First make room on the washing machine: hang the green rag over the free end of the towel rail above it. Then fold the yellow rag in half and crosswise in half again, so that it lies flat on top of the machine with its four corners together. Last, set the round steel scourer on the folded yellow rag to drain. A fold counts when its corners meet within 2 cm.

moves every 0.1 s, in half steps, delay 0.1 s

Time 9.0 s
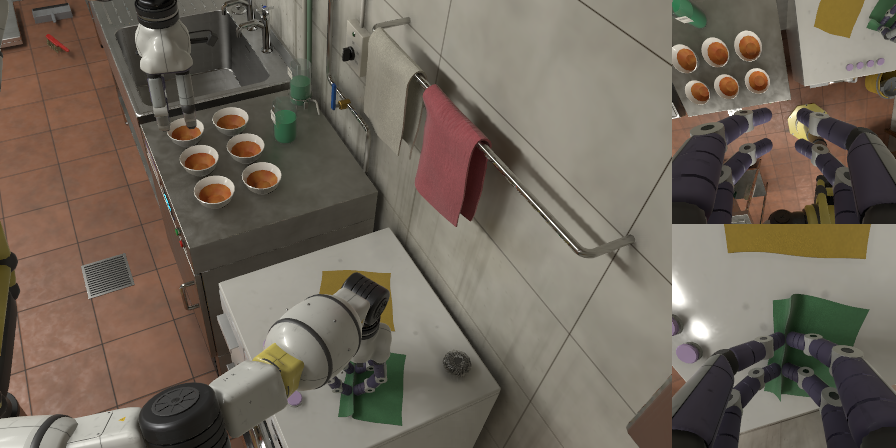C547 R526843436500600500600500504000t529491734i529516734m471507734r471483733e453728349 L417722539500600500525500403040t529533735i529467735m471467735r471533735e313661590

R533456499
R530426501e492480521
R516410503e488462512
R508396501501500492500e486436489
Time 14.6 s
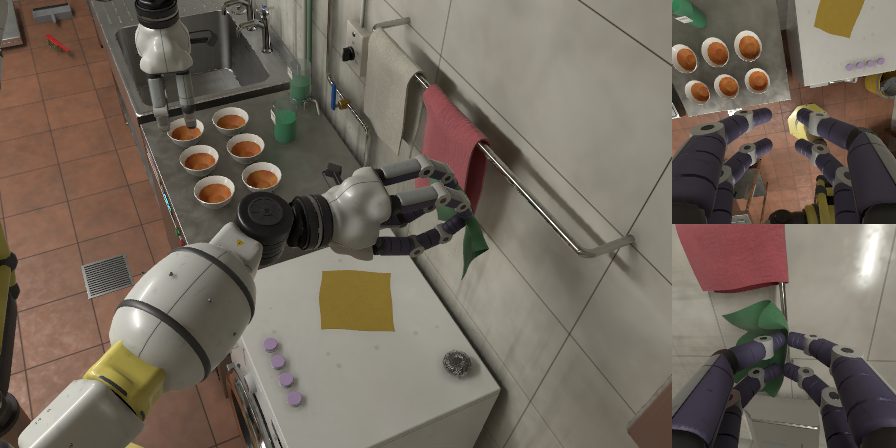C547 R559675431592512538512401500000t529491734i529515734m471508734r471483733e420671299 L417722539500600500525500403040t529533735i529467735m471467735r471533735e313661590

R527406496509494469500
R533408497509494469500
R546426506507496473500e538542513
R560446516506496477500e541538533
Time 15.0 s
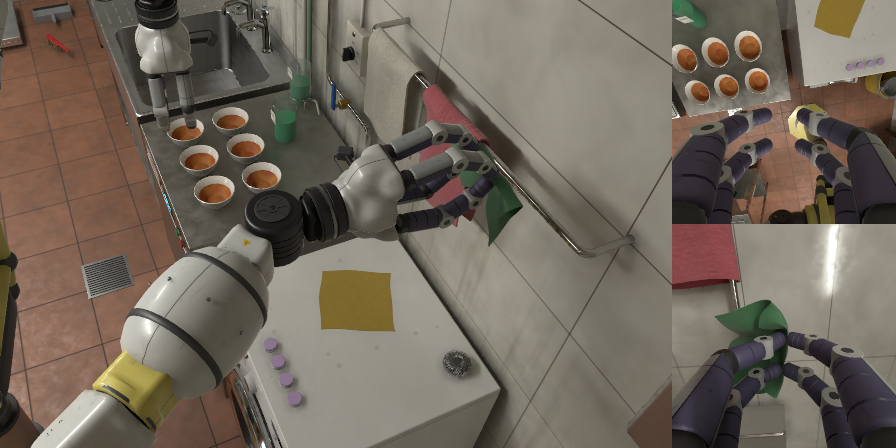C547 R565653430591491541492400495000t529491734i529515734m471508734r471483733e424676300 L417722539500600500525500403040t529533735i529467735m471467735r471533735e313661590

R574468531
R587486537
R596498545e543532594
R592508542e538532598
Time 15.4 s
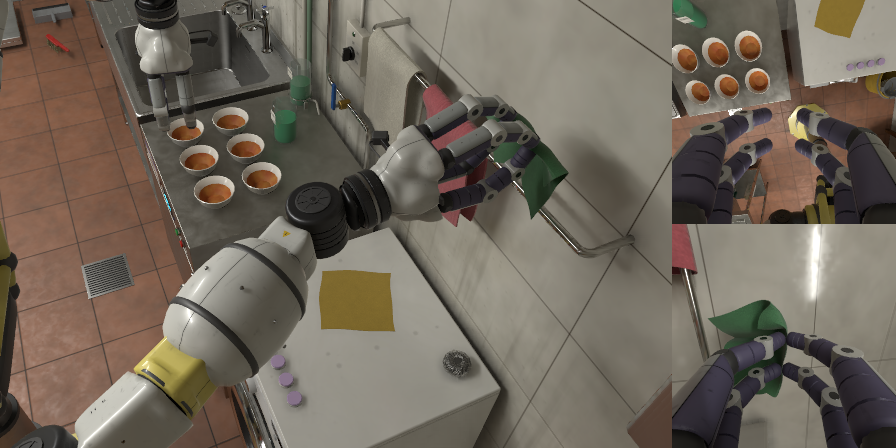C547 R582646437589484543486401493000t529491734i529515734m471508734r471483733e432680316 L417722539500600500525500403040t529533735i529467735m471467735r471533735e313661590

R558508526e526526563
Re514516523
R499500496
R498500498
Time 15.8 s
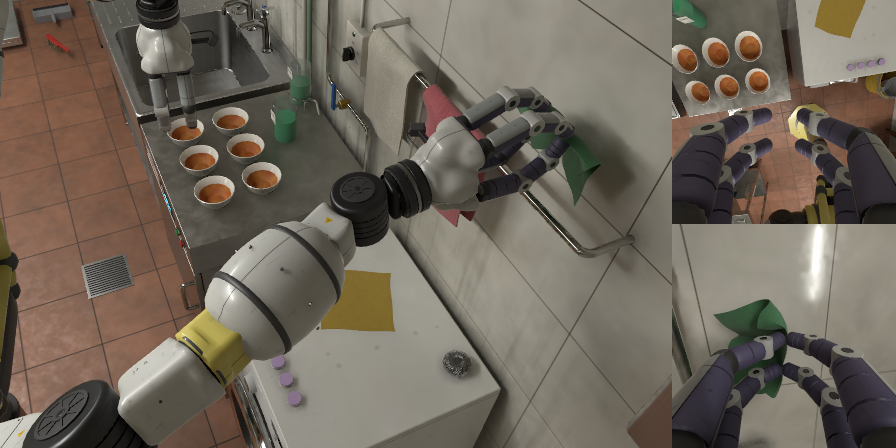C547 R591647442589483542485401493000t529491734i529515734m471508734r471483733e435683324 L417722539500600500525500403040t529533735i529467735m471467735r471533735e313661590

hold
hold
hold
hold
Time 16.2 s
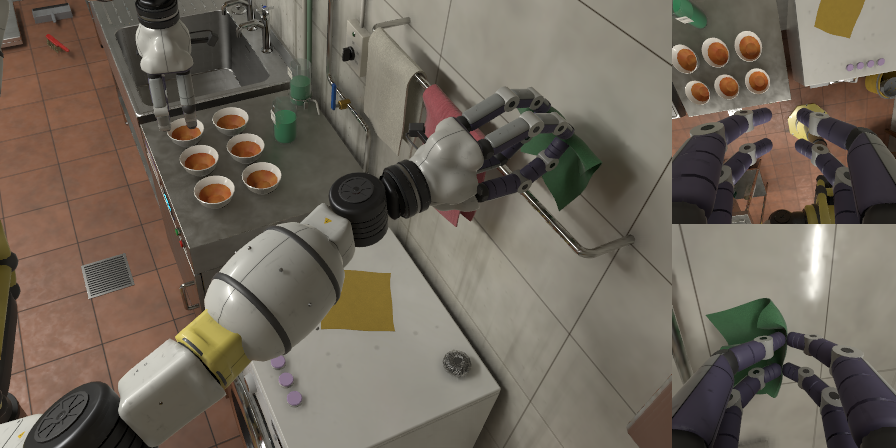C547 R592647442589483542485401493000t529491734i529515734m471508734r471483733e435683324 L417722540500600500525500403040t529533735i529467735m471467735r471533735e313661590

R500500500
hold
hold
R500500500
